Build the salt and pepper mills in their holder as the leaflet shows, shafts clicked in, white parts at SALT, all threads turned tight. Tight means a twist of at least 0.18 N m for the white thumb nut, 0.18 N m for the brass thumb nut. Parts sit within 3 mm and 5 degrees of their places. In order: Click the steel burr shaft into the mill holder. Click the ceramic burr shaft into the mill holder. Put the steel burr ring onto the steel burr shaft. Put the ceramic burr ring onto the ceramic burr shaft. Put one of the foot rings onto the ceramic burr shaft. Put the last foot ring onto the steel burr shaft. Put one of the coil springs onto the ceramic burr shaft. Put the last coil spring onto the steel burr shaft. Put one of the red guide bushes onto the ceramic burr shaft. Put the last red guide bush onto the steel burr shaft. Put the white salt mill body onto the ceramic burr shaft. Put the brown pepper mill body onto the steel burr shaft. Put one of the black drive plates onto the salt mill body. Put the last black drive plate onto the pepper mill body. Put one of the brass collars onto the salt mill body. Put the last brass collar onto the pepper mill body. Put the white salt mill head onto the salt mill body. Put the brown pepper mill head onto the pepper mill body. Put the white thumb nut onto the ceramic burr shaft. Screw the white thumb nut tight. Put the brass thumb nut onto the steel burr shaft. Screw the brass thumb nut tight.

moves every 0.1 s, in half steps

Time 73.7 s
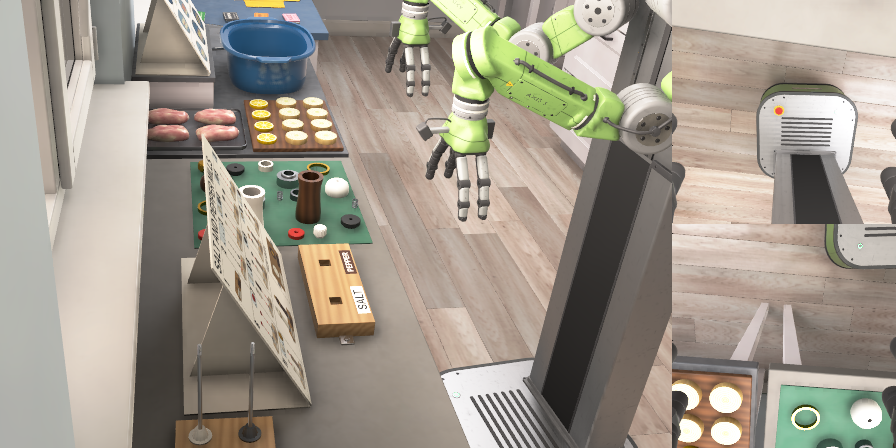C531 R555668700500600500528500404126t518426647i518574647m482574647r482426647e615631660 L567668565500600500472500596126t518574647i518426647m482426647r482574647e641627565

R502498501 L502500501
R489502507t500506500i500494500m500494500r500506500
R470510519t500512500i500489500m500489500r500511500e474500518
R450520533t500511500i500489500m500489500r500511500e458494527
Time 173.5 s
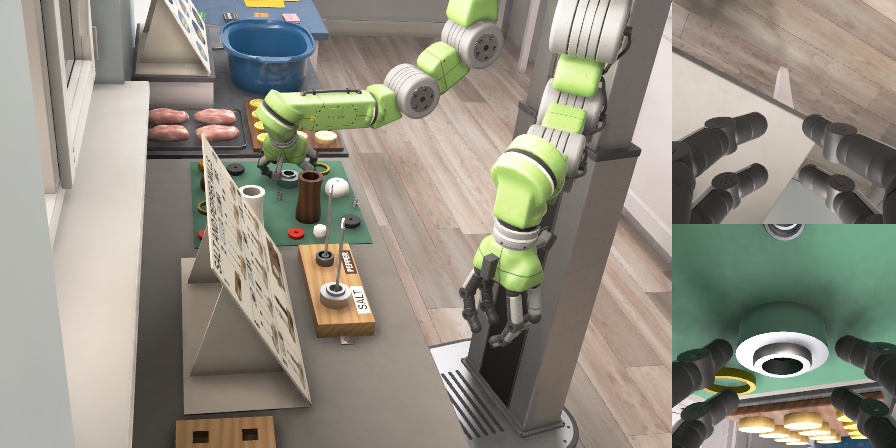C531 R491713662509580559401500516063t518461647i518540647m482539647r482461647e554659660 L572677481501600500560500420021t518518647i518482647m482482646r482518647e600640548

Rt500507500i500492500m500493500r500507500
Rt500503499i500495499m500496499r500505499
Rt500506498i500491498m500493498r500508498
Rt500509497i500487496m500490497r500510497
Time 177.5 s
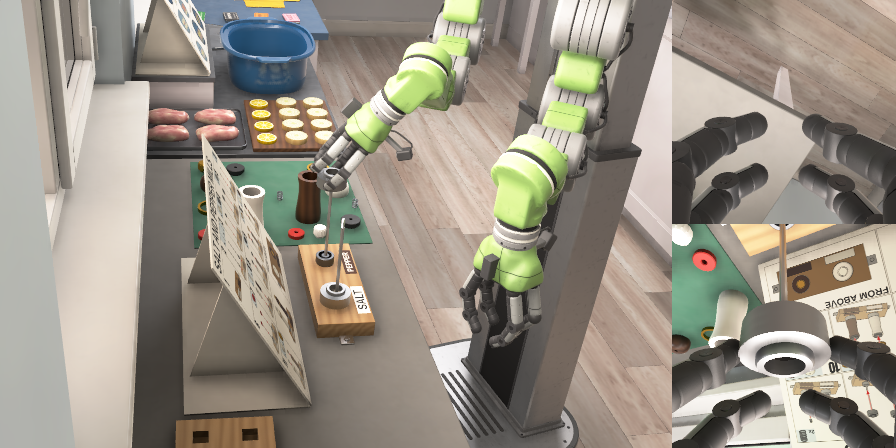C531 R509665571442581511482500402048t518469646i518533646m482517644r482483644e565642634 L572677481500600500560500420021t518518647i518482647m482482646r482518647e600639548

R501586503
R501598503
R501598503
R501598503
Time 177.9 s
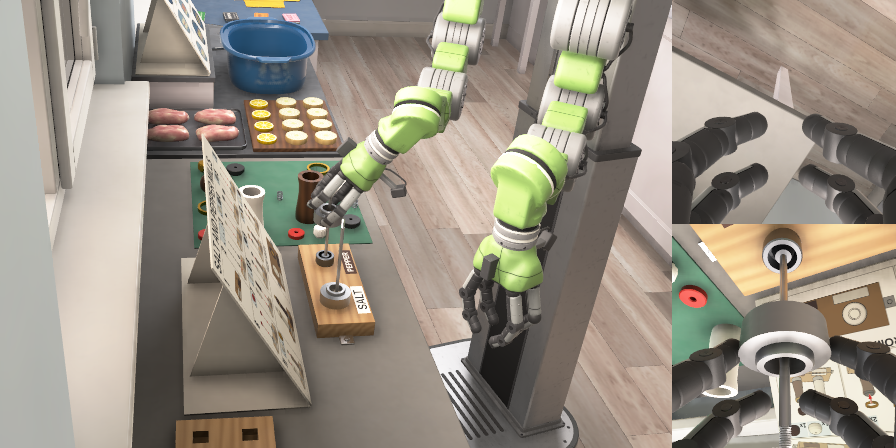C531 R509685571443581511482501402048t518469647i518533646m482517644r482483644e566651637 L572677481501600500560500420021t518518647i518482647m482482646r482518647e600639548

R501592503
R501574503
R502552501
R502536501
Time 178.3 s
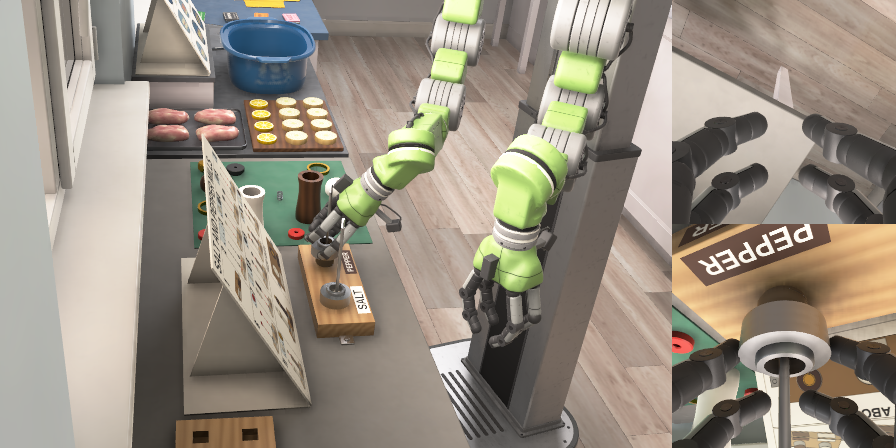C531 R509701571443581511482501402048t518469647i518533646m482517644r482483644e567657638 L572677481501600500560500420021t518518647i518482647m482482646r482518647e600639548

R503528503
R503516503
R501504503
hold
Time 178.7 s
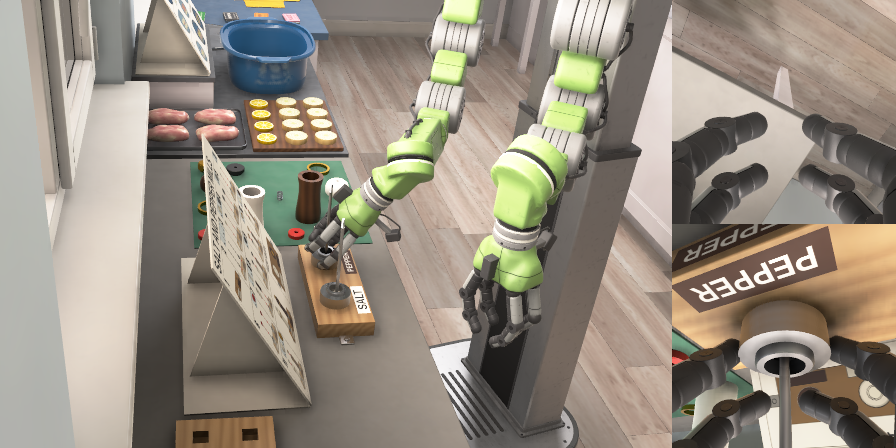C531 R509705571443581511482500402048t518469647i518533646m482517644r482483644e567658639 L572677481501600500560500420021t518518647i518482647m482482646r482518647e600639548

hold
Rt500505499i500492499
R501498503500498500500t499500500i500499500
Rt500499500i500501500m500501500r500499500
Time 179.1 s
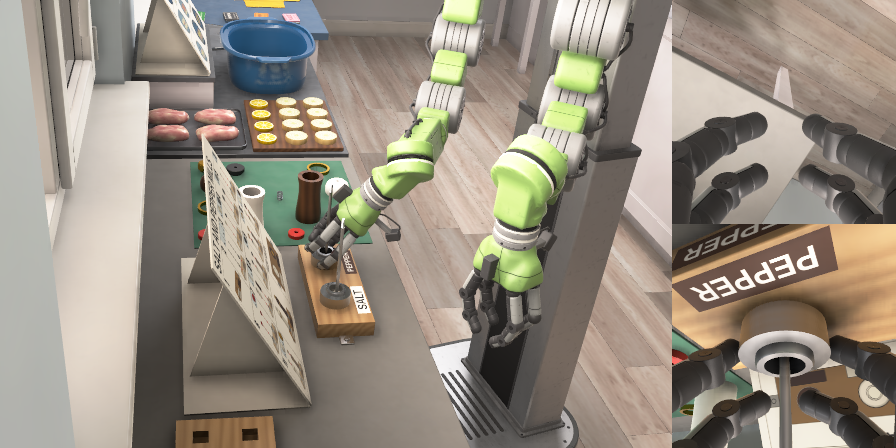C531 R509706571443581510483500401050t518468647i518534647m482517644r482483644e567658639 L572677481501600500560500420021t518518647i518482647m482482646r482518647e600639548

R506498502t500498500i500502500m500502500r500498500
R527490497i500502500m500503500r500497500
R552484498500502500500t500497500i500503500m500504500r500496500
R567482509t500492500i500508500m500515502r500485502
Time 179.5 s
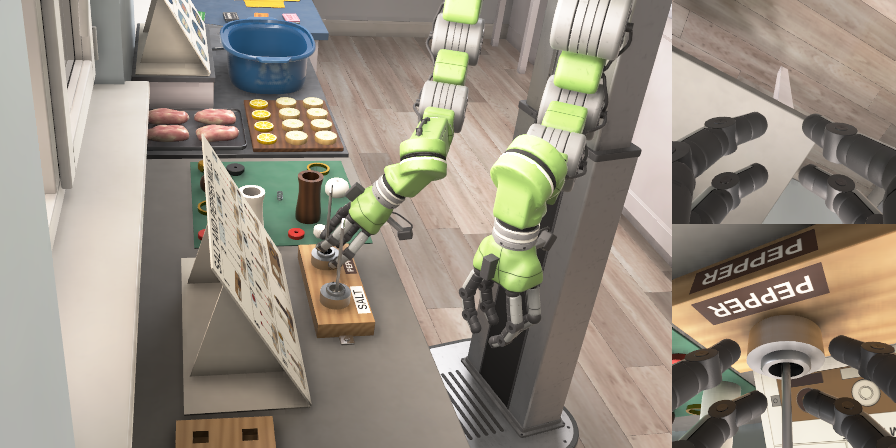C531 R516703570443581510482500402055t518465647i518536647m482521644r482480644e568658639 L572677481501600500560500420021t518518647i518482647m482482646r482518647e600639548

R565484526t500493500i500507500m500518502r500482502
R545488535500500500500t500497500i500504500m500516502r500484502
R523496542i500499500r500490501
R512502562m500504501
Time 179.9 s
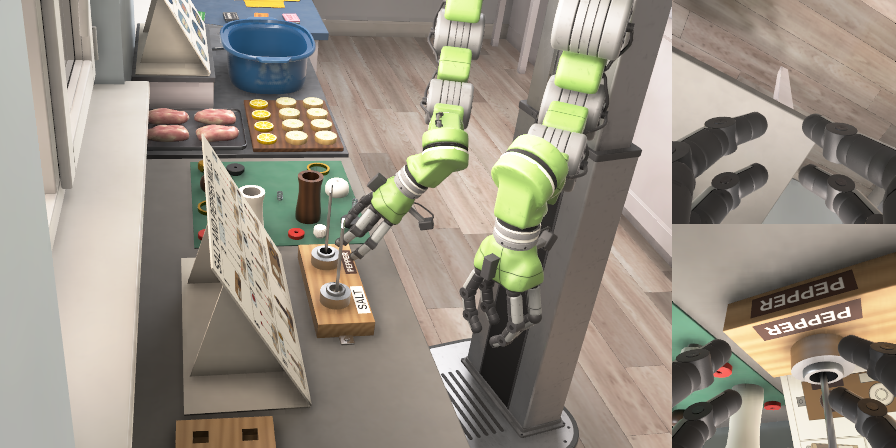C531 R524701578442581510483500402065t518460647i518541647m482538646r482463646e572660646 L572677481500600500560500420021t518518647i518482647m482482646r482518647e600639548

R513502581502500501500
R516502597m500501500
R519504607501500503500m500501500r500499500
R518504609
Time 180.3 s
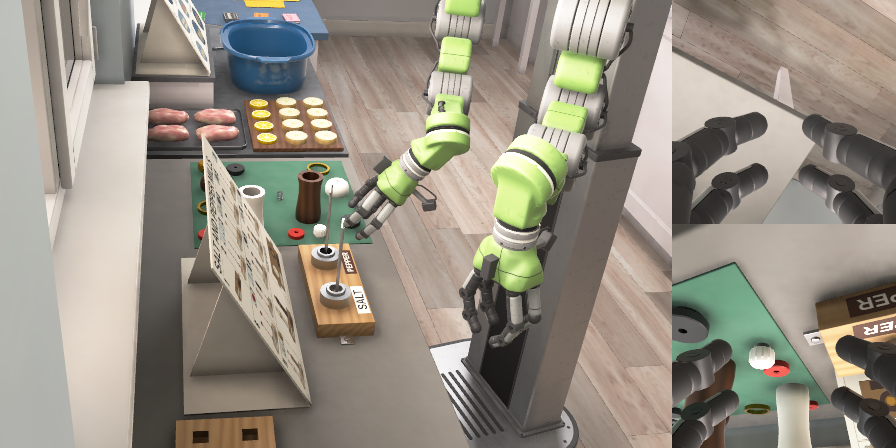C531 R528702598442581510483500401064t518461647i518540647m482539647r482461646e575662665 L572677481501600500560500420021t518518647i518482647m482482646r482518647e600639548

R518506609
R516506608502500501500
R516506608
R518506609501500503500
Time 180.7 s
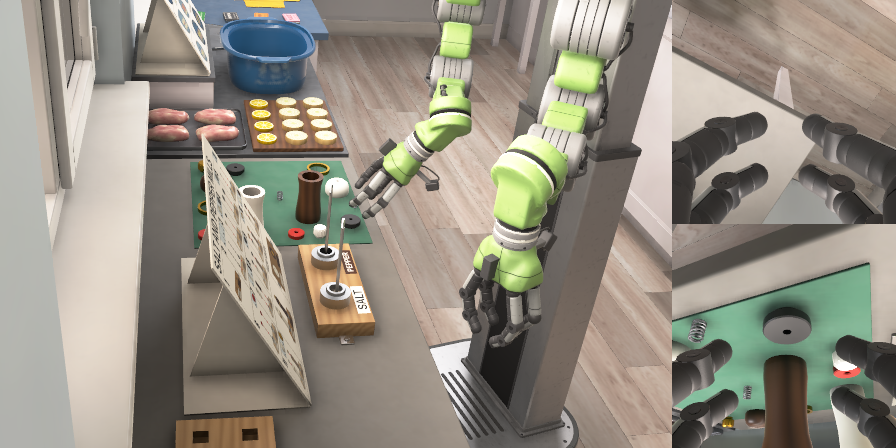C531 R532703620442581509484500401063t518461647i518540647m482539647r482461646e578661688 L572677481501600500560500420021t518518647i518482647m482482646r482518647e600639548

R518506602
R514506584e504486582
R510504561502500501500
R505502534
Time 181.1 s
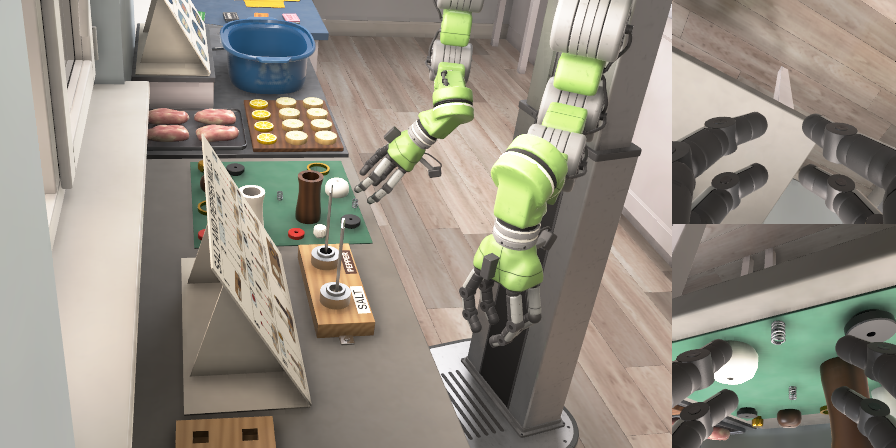C531 R535704636441580509485500401063t518461647i518540647m482539647r482461646e580658706 L572676481500600500561500420021t518518647i518482647m482482646r482518647e600640548

hold
hold
hold
hold
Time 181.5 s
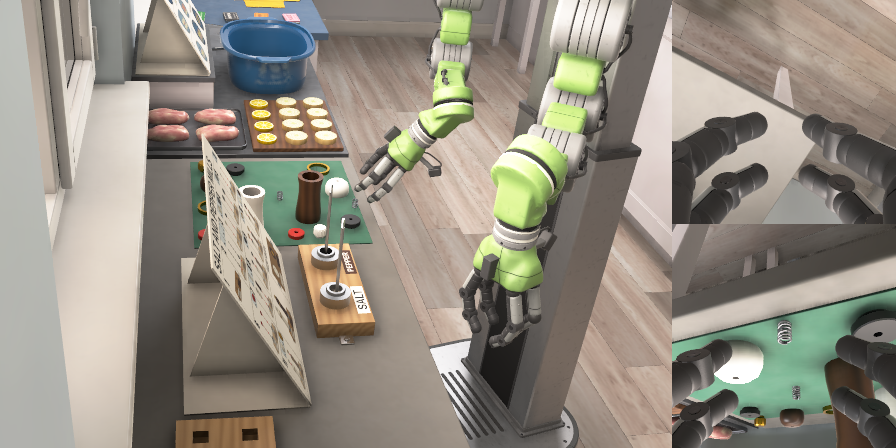C531 R535704636441580509484500401063t518461647i518540647m482539647r482461646e580657707 L572677481501600500561500420021t518518647i518482647m482482646r482518647e600640548

hold
hold
R500502500
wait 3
Rt501506500i500494500m500494500r500506500
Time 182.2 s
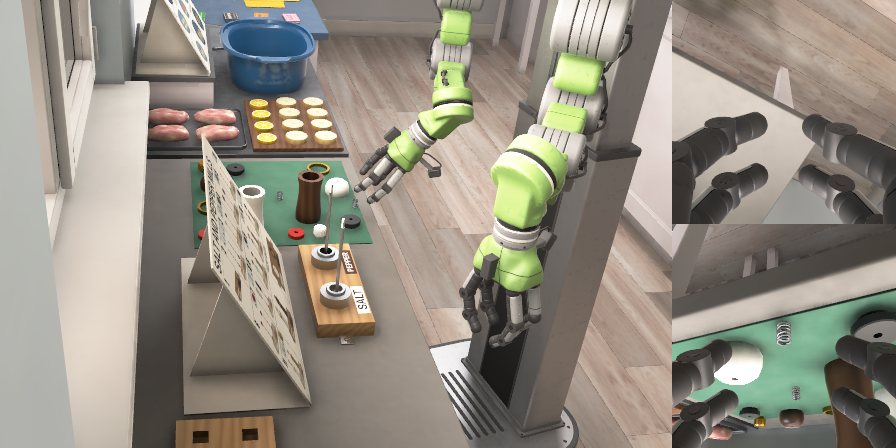C531 R534705636441580510484500401063t518461647i518540647m482539647r482461646e580657707 L572677481501600500560500420021t518518647i518482647m482482646r482518647e600640548

Rt501511500i500489500m500489500r500511500
R501500503500498500500t500512500i500488500m500488500r500512500
Rt500512500i500488500m500488500r500512500
Rt500511500i500487500m500488500r500512500
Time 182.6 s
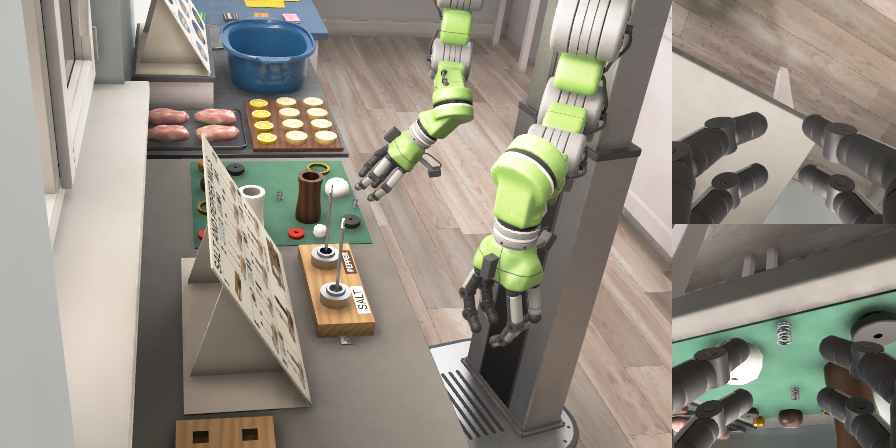C531 R534705636441580509485500401043t518472647i518530647m482529647r482471647e580657707 L572677481501600500560500420021t518518647i518482647m482482646r482518647e600640548

R499500502t500504499i500494499m500495499r500505499
R486510503t500502500i500498500m500498500r500501500
R473522505500502500500t500501500i500499500m500499500r500501500
R466532507t500505499i500494499m500494499r500506499
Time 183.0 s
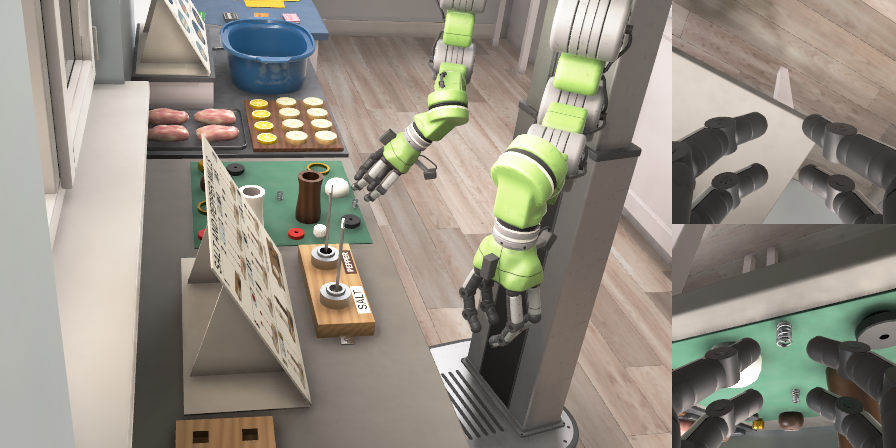C531 R531707637441580510485501401028t518479647i518522647m482522647r482478646e583658706 L572677481501600500560500420021t518518647i518482647m482482646r482518647e600640548

R466534507t500502500i500498500m500498500r500501500
R473526505t500502500i500497500m500498500r500502500
R483516505t500504499i500494498m500494498r500505499
R494508504t500499500i500500501m500500501r500501500
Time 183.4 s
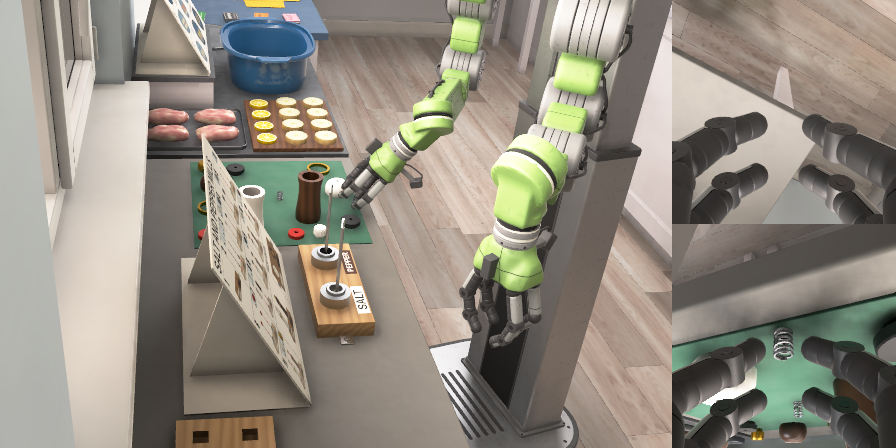C531 R526712638441580510484501401021t518482646i518519647m482519646r482481646e587660704 L572677481500600500560500420021t518518647i518482647m482482646r482518647e600640548

Rt500499500i500501500
Rm500503501r500498501
hold
Rt500502501i500497501m500496500r500501501
Rt500504500i500496500m500495500r500504500
